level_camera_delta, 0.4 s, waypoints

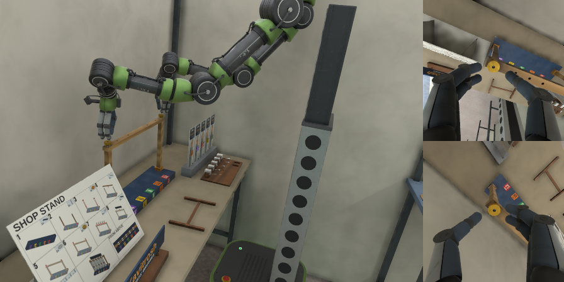R -199 430 1510, 2 100 -3, 54 -3 -84, 41, tips 0 -29 145, 12 28 146, -12 28 147. L -335 428 1105, -2 100 -4, 4 4 100, 41, tips 0 30 146, 12 -28 146, -12 -28 146. Base. Camera 794, 4 36 93, 99 -10 0

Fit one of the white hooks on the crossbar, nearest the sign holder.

R538502584512469509502t500499500i500502500m500501500 L546501543484533537502t500501500i500498500m500499500 B500500500
